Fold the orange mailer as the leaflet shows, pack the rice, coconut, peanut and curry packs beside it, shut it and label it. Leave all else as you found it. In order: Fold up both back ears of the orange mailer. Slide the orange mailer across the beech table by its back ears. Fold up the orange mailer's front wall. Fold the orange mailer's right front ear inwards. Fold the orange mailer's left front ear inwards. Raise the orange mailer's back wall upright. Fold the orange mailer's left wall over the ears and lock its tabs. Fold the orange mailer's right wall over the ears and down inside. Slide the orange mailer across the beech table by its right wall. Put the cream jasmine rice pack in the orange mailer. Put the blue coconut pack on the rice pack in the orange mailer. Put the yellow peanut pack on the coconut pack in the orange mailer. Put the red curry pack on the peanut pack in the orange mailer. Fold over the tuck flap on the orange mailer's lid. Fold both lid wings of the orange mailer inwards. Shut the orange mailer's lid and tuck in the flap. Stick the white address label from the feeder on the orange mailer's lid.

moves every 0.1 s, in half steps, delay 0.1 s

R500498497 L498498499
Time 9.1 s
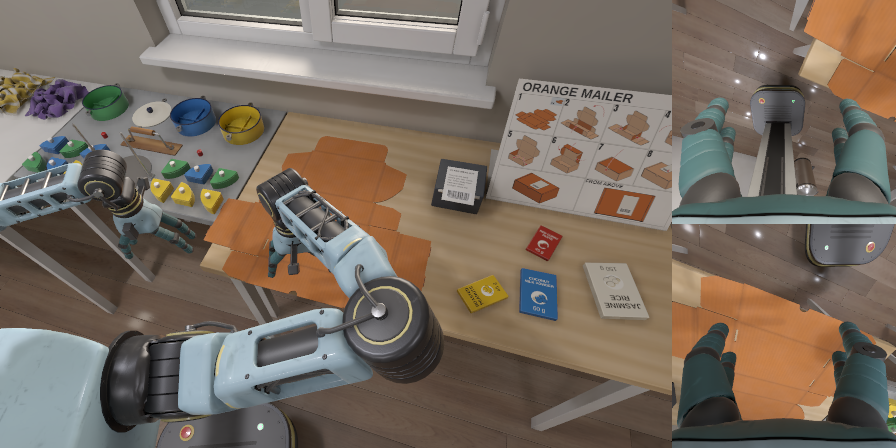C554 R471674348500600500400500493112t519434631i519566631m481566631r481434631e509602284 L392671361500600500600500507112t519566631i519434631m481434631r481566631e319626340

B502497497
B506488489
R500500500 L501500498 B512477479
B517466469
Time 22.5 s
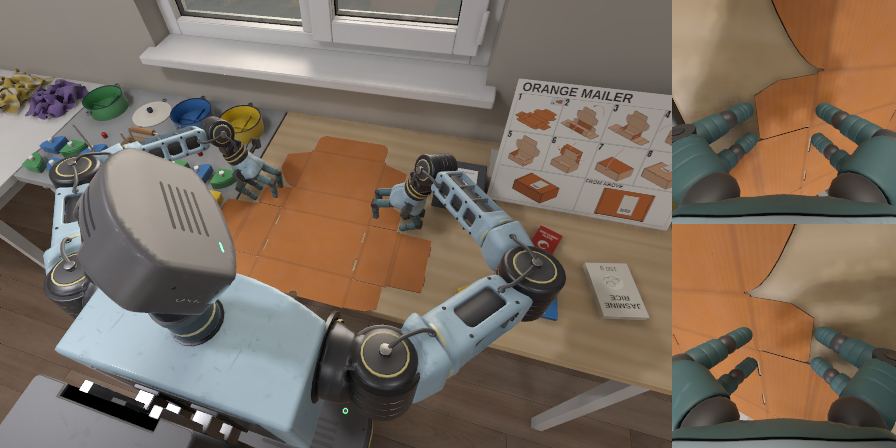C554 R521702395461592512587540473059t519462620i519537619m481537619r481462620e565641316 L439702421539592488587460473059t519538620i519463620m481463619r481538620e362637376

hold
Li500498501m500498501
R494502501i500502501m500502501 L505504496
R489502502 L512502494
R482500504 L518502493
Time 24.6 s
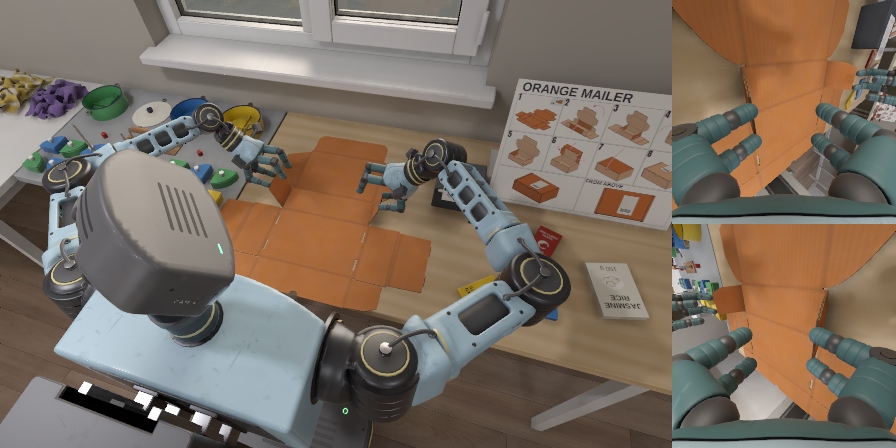C554 R508682400431569522566572480051t519462620i519529618m481530617r481462620e565644314 L453682417569569479566428479051t519538620i519470617m481471617r481538620e361640375

R437534518506500522500i500509503m500508503 L563536479492500477500i500491504m500491504
R440548518504500515500i500513503m500512504 L559548481495500484500i500487505m500486505
R443550518503502512500i500513503m500512503 L555548483497500488500i500488503m500489503
R452542512i500509501m500505500e479522519 L546542481i500491501m500496500
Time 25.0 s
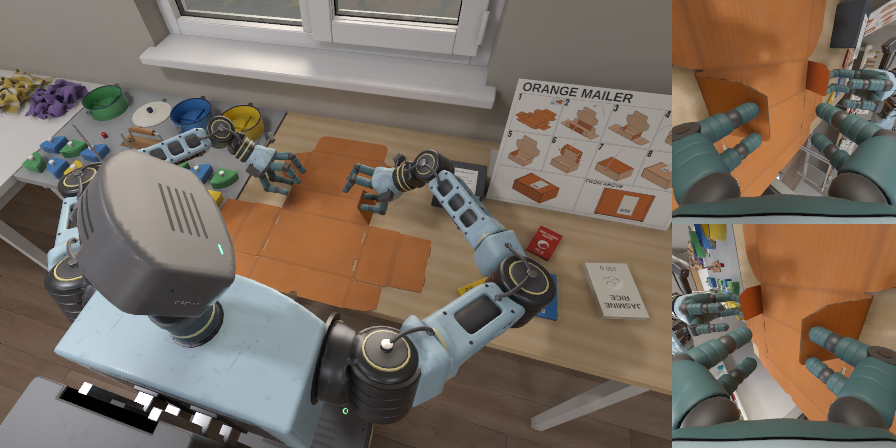C554 R499687403424560523558580482055t519462620i519534620m481534620r481462620e563649317 L462687414576560476558420482056t519538620i519466620m481466620r481538620e364645376

R461542506m500501500 L536542482
R473536503 L527536487
R484524501502500501500 L515524493
R500500497i500501500 L500500500i500499500
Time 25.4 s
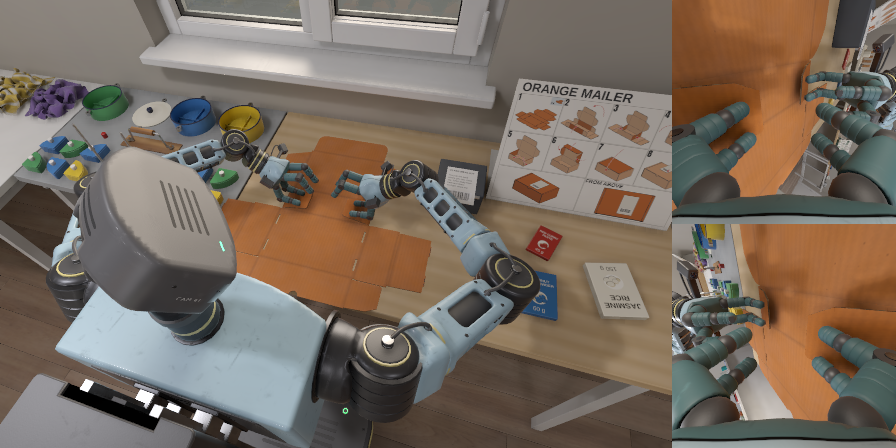C554 R491694405422558524555582483062t519462620i519541621m481538620r481462620e559653320 L469694412578558476555418482062t519538620i519459621m481462620r481538620e368649377

R515474493i500501500 L486476502i500498500
R529458491 L471458506498500499500i500498500e483476500
R541452485 L459452509
R547460483i500499500 L450460511i500500499
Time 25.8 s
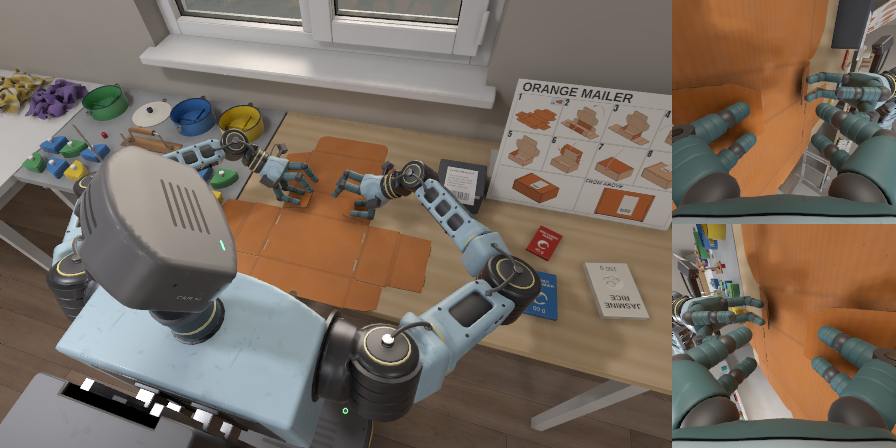C554 R494690404422557525555582483062t519462620i519540621m481538620r481462620e562651317 L466691413578558476555418483062t519538620i519460620m481462620r481538620e365646376

R551472480 L447472516
R549484484i500498500 L452482515i500501500
R539494487 L460492511i500501500
R530500490 L468500506i500501500
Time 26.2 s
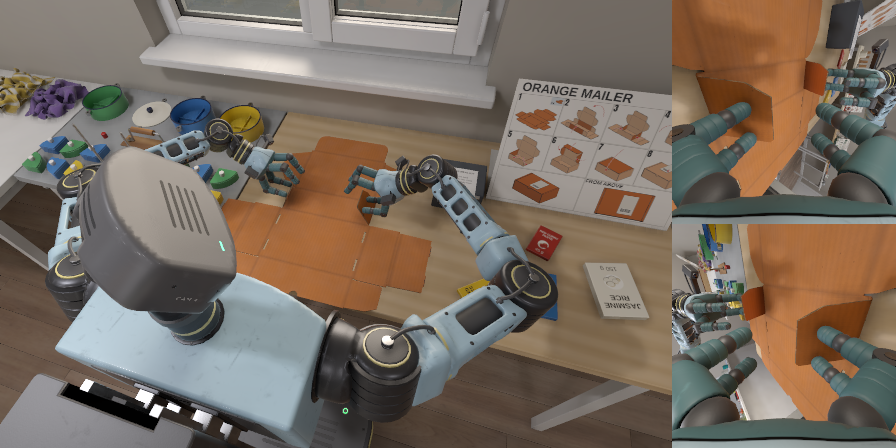C554 R502686401422557525555582483061t519462620i519539621m481538620r481462620e565649313 L458686415578557476555418483061t519538620i519461620m481462620r481538620e361644374

R525502489 L474502506
R524502498507500500500 L478502514505500496500
R526504512519500501500 L485502524515500489500
R526504526529498501500 L492504534523502482500
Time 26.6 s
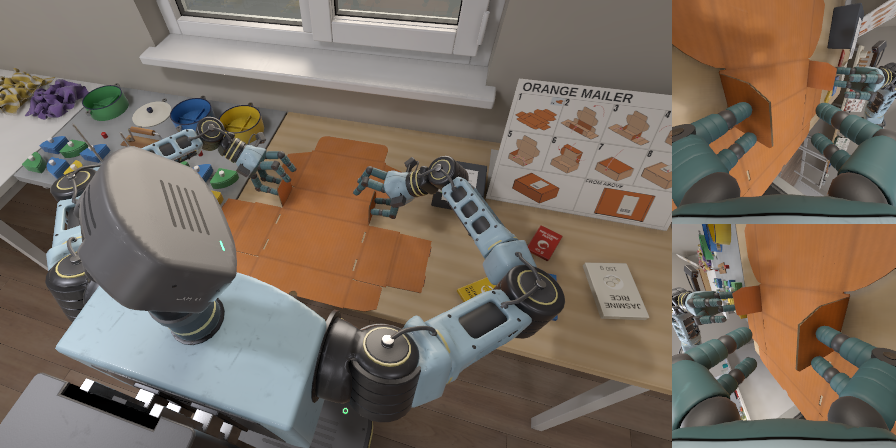C554 R506686400422557525555582484060t519462620i519539621m481538620r481462620e566649311 L454686417578557476554418482060t519538620i519461620m481462620r481538620e359644373

R524504532533498502500 L499506539528502478500
R519504529530498502500 L501504536524500480500
R513502519523500502500 L501502523518500486500
L500502510
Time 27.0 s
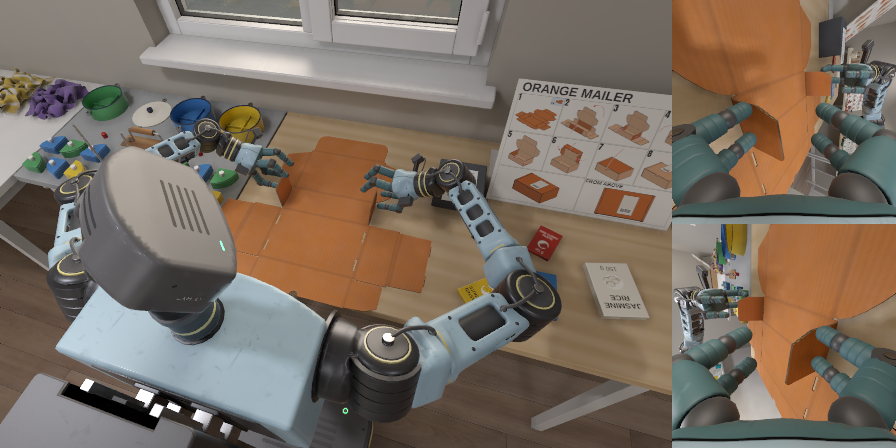C554 R511687406421551533554584499060t519462620i519539621m481538620r481462620e565652311 L453687423584551483545416470060t519538620i519461620m481462620r481538620e360648373

R502500501 L500500503505500496500
hold
hold
hold
